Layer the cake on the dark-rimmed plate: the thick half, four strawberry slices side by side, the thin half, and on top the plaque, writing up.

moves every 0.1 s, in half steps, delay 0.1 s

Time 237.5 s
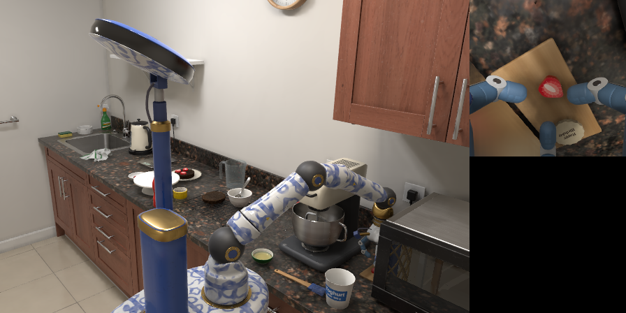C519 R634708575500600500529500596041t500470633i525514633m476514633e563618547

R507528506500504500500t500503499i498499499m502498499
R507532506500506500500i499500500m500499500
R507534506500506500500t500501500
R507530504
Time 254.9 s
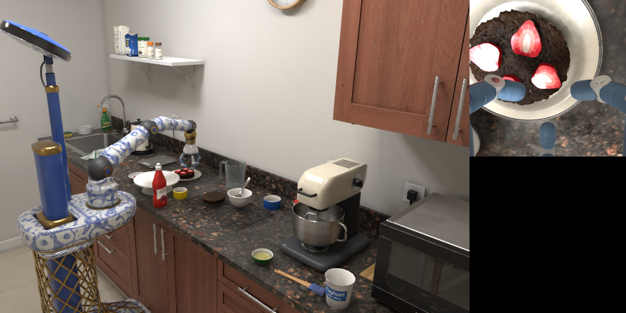C519 R435702816500600500599500483061t500462640i534520642m466520642e388629750

R537424417500498500500t500482506i516509505m484509505
R540422414t500482502i517509502m483509502
R543426410498496501500t500481499i516510500m483509500
R545434404498496501500t500481500i516509500m484509500
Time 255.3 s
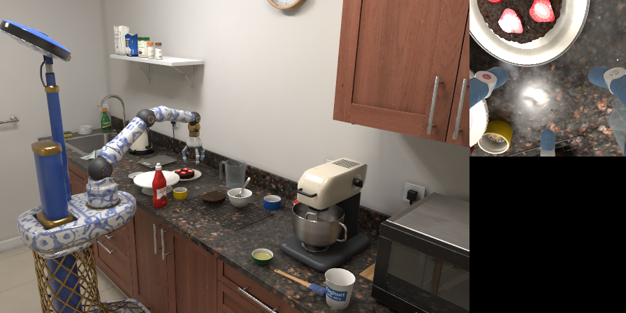C519 R444686797500600500599500485106t500439647i553530647m447530647e389613738

R548454399t500482500i516509500m484509500
R549476395500498500500t500487501i513508500m487508500
R550504393t500493500
R550526393498498501500t500494500
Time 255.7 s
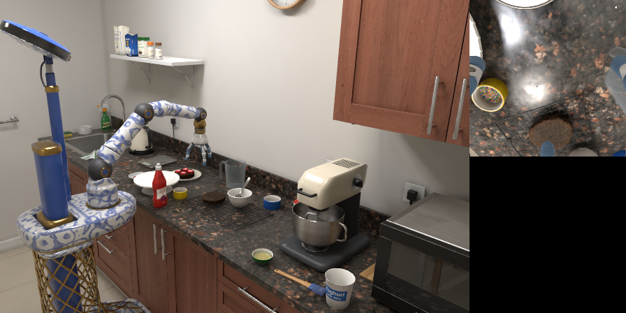C519 R455681774500600501599500486142t500420647i571541647m429541647e391605726

R549538395498496501500t500497499
R546544399
R541540410500498500500t500501500
R535532426
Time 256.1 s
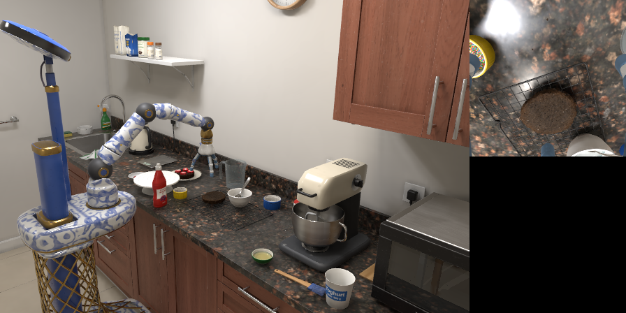C519 R466689752499600500599501489142t500418646i571541647m429541647e396604718

R524522451
R512514470
R506508485
hold
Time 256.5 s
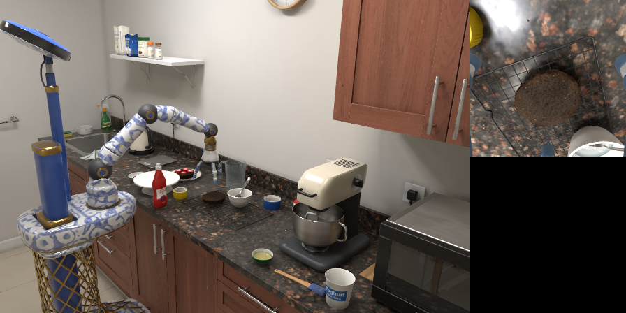C519 R469693745499600500599501489142t500418647i571541647m429541647e398605715

hold
hold
R502504494t500501500i500499500m501499500
R506512485i498499500m502499500
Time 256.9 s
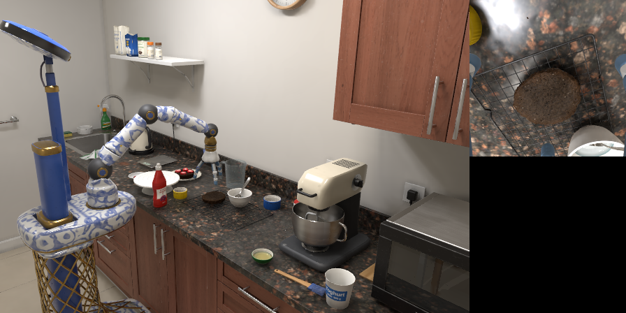C519 R470693744500600500599500489142t500418647i571541647m429541647e398605715

R514526473t500502500i499499500
R519538462500502500500t500501500i499499500
R521544454500504500500
R521548454500504500500
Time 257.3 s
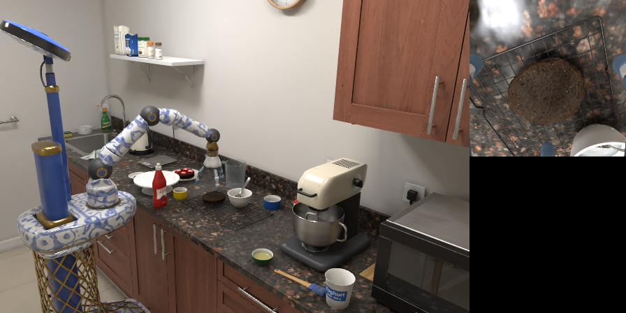C519 R473701736499600500599501487142t500420647i569540647m431540647e402608713

R518548464
R510546478501502498500
R505534491
R501524498t500502500i498499500m502499500
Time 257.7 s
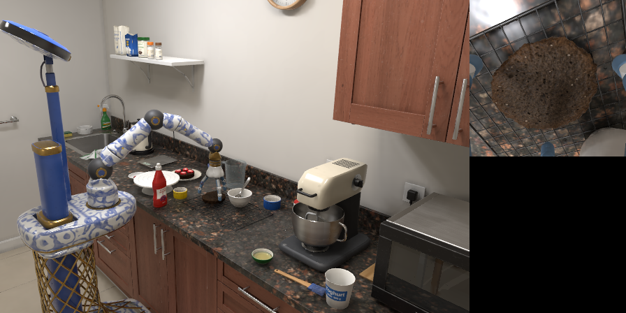C519 R476711731500600500599500486142t500420647i569540647m431540647e406611711

R500518500t500508500i494497500m507496500
R500512500t500511500i491495500m510494500
R498508499t500510499i491495499m509495499
R498506499t500507499i491495499m509495499
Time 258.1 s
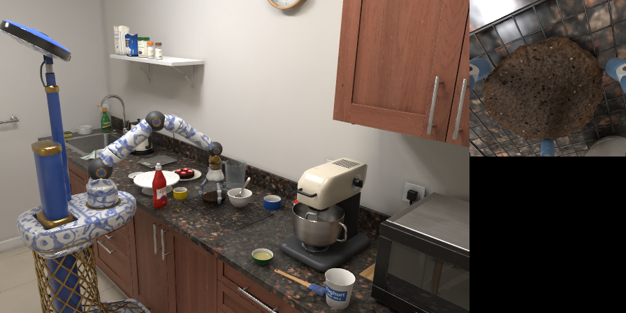C519 R476714731500600500599500486122t500431647i560535647m441534647e407612712

R498504499t500505500i497498500m503498500
R498502499t500505500i496498500m504498500
R494500500t500496500
R492498500t500496500m503498500
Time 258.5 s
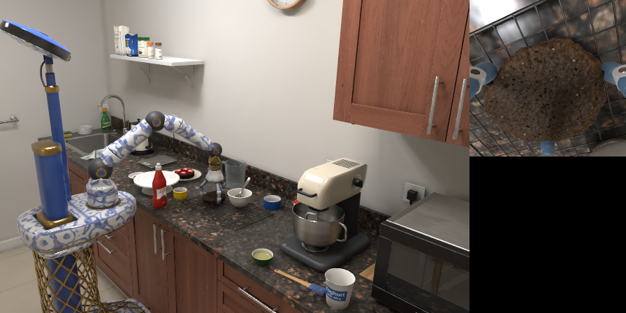C519 R475714731500600500599500486112t500435647i556532647m445532646e407612712

R492498500t500497500i496498500m504497500
R492500500t500501500i496498500
Rt500502500i496498500m504498500
Rt500503500i496498500
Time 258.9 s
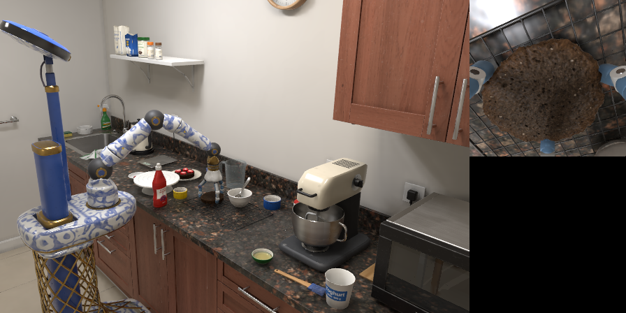C519 R474714731500600500599500486108t500433647i552530646m449530646e406611712

Rm503498500
Rt500502500i497498500m503498500
Rt500502500i497498500m504498500
Rt500502500
Rt500502500i497498500
R500500500500498500500t500502500
R502502501t500502500i497498500m503498500
R502506501t500502500
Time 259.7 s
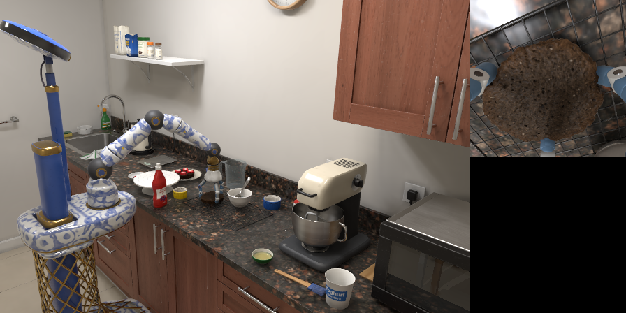C519 R474715731500600500599500487103t500436646i550529646m451528646e406611712

R500508500t500502500i497498500
R500510500i497498501m503498501
R500512500t500503501i497498501
R500512500
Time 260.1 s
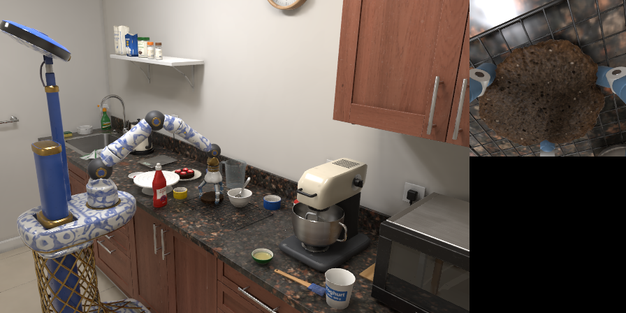C519 R474716731500600500599500487101t500436646i549528646m452527647e407612712

R500512500t500503500m503499500
Rt500503500
Ri497498500
hold
